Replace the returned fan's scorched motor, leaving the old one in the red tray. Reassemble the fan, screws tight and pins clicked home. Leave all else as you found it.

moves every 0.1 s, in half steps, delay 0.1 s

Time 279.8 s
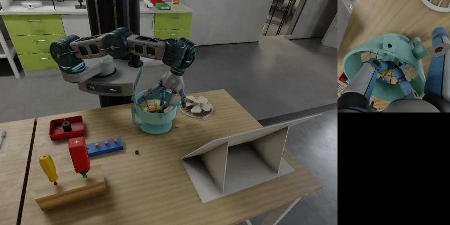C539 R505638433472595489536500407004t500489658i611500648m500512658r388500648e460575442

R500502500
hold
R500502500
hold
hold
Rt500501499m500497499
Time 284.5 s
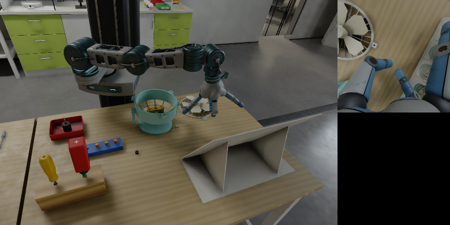C539 R559640425522598501502500400014t500483658i624500638m500517658r376500638e479588436

R478558502
R476544505e469526516
R478534504e471514516
R480532504e476508515
R488524502e483506509
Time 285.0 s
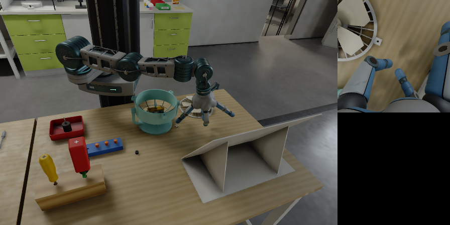C539 R554653426522597501502500400014t500483658i624500638m500517658r376500638e470598440

R494520501e491502508
R498510500e494500503
Re498502500
hold
hold
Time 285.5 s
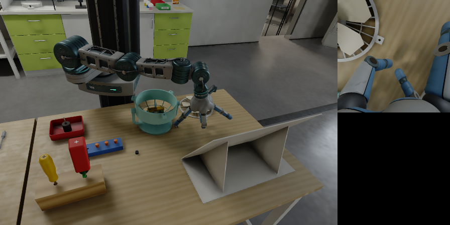C539 R553656426522597501502500400014t500483658i624500638m500517658r376500638e468599441

R500502500e501494504
R500504498e498492502
R500504498e501490504
R502502498498500498500e499492506
hold
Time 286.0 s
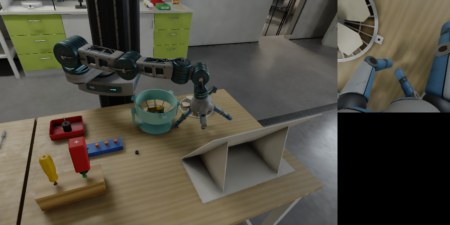C539 R553657426522598500502500400014t500483658i624500638m500517658r376500638e468597441

hold
hold
hold
hold
R500502502502500500500
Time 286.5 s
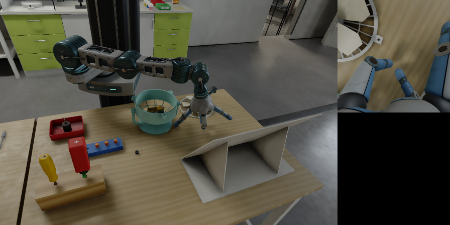C539 R553657426523597500502499400014t500483658i624500638m500517658r376500638e468597442

R500504502
Rr499500499
Rr499500498
hold
Rr501500501
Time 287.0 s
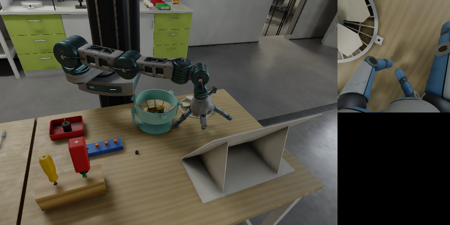C539 R553657426523597500502500400014t500483658i624500638m500517658r375500637e468597442

hold
hold
hold
hold
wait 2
R500502500
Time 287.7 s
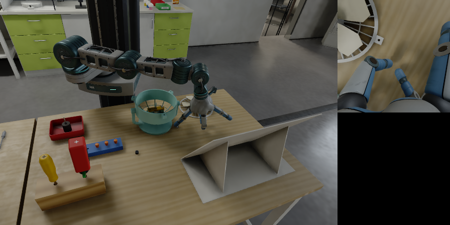C539 R553657426523597501502500400014t500483658i624500638m500517658r375500638e468597442

hold
Rr500500499
hold
hold
hold
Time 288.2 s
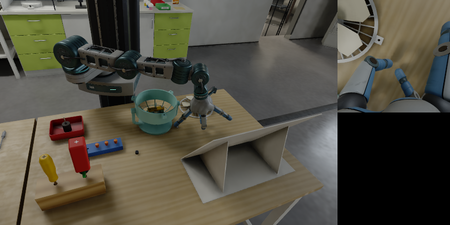C539 R553658426522597501502500400014t500483658i624500638m500517658r375500637e468597442

R504500497
R509500492
R513500491r501500500
R513500491
R513500491
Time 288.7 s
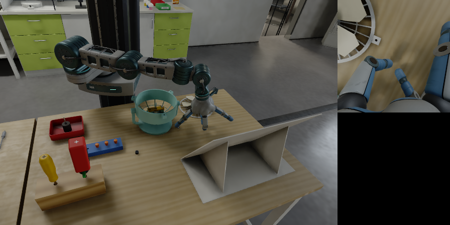C539 R554658425522597501502500400014t500483658i624500638m500517658r375500637e470597441

R513500491r499500499
R511500492r497500497
R511500492
R513500491r501500501
R513500491r502500502
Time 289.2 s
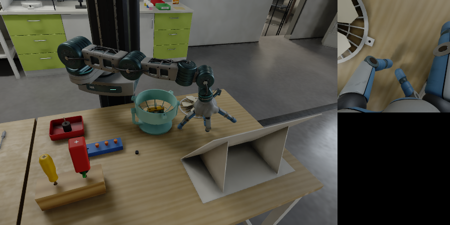C539 R557658423522597501502500400014t500483658i624500638m500517658r375500637e473596439

R513500493
R513498493
R515500493r502500502
R515500493r502500502
R515500493
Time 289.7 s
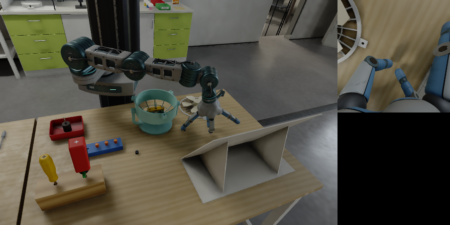C539 R561658421522597501502500400014t500483658i624500638m500517658r376500638e477595438

R515500493
R515500493r502500502
R513500493
R509500496r502500502
hold
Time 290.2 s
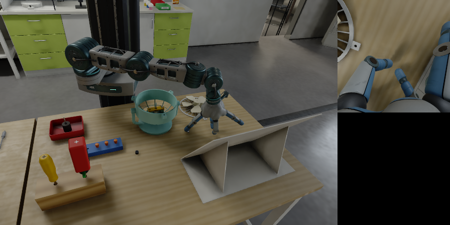C539 R565658419522597501502500400014t500483658i624500638m500517658r376500638e481595437

Rr501500501
hold
hold
R500490500r500500501
R500476500
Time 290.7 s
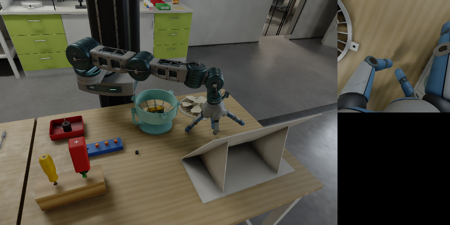C539 R565658419522597501502500400014t500483658i624500638m500517658r376500638e481595437

R500468500501504506500
R500464500501508514500r499500499
R504460499500512522500
R504454499501516526500
R502456502501514524500
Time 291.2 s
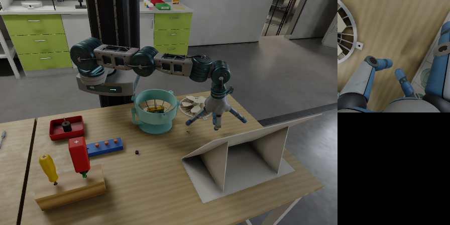C539 R565650419514599500496501400014t500483658i624500638m500517658r376500638e487589437

R502466502500510518500
R500480502500506510500
hold
hold
hold
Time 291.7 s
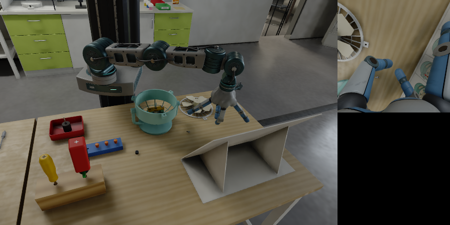C539 R565642419500600500488500401014t500483658i624500638m500517658r376500638e496584439

hold
Rt500493503i497500503m500507503r503500503
Rt500470507i489500509m500530507r512500509
Rt500454506i478500515m500556505r522500515
Rt500443499i474500516m500561499r526500516
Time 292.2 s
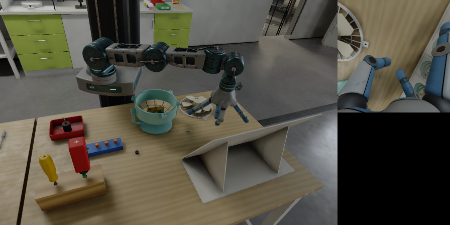C539 R565643419500600500488500401034t500473662i620500641m500526661r380500641e496585439

Rt500455494i480500511m500550493r520500511
Rt500470493
hold
hold
R496498499500506500500t500502499i495500500m500498499r504500500
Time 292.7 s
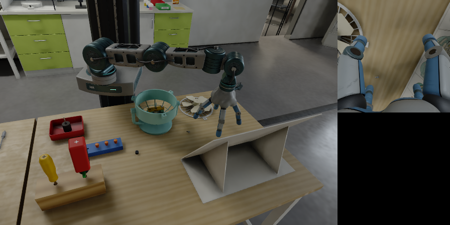C539 R565643419500600500488500401160t500408658i594500657m500592658r406500657e496585439

R492496500500512500500t500512500i487500500m500489500r512500500
R490494500500516500500m500489500r512500500
R488494500500516500500t500511500i489500500m500489500r511500500
R488494500500516500500t500511500i489500500m500490500r511500500
R489494498500514500500t500511500i489500500m500490500r511500500
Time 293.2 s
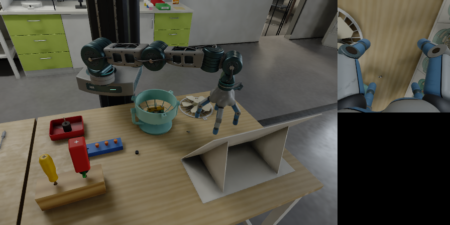C539 R563642419500600500478500402143t500420658i581500658m500581658r419500658e495584439

R489492498500514500500t500510500i489500500m500490500r511500500
R489494498500516500500t500510500i489500500m500490500r511500500
R490494500500516500500t500511500i489500500m500490500r511500500e488456502
R490494500500516500500t500511500i489500500m500490500r511500500e488450502
R488492500500516500500t500511500i489500500m500490500r511500500e490468500
